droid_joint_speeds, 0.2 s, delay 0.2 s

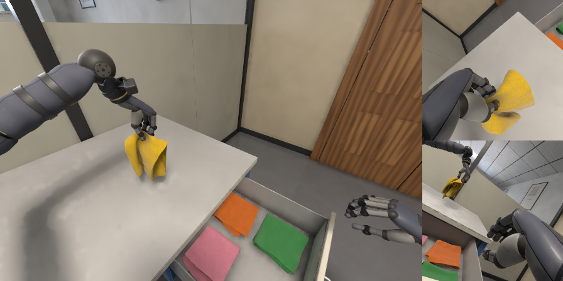R joints -2 102 -35 109 32 51 45, 434 -320 889, 39 64 -66, 40 53 75, 21, tips 15 29 125, 21 64 126, 4 65 125, -12 65 122, -28 67 109. L joints 99 55 -75 90 92 -89 8, 554 285 1011, -21 11 -97, -85 47 24, 0, tips 17 -45 122, 21 -61 125, 4 -60 125, -13 -55 122, -28 -57 109. Torso joints 573. Base. Head 8 34. Camera 138 12 1303, 82 11 -56, 14 -99 0

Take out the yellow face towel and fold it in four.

[0.09, -0.40, 0.12, -0.09, 0.31, -0.37, 0.05, 0.78, 0.000, 0.000, 0.000, 0.000, 0.000, 0.000, 0.000, 0.000, 0.000, 0.000, 0.000, 0.000, 0.000, 0.000, 0.000, 0.08, -0.33, 0.00, -0.19, -0.10, -0.06, 0.28, 1.00, 0.000, 0.000, 0.000, 0.000, 0.000, 0.000, 0.000, 0.000, 0.000, 0.000, 0.000, 0.000, 0.000, 0.000, 0.000, 0.000, 0.000, 0.000, 0.00, 0.00, 0.00]
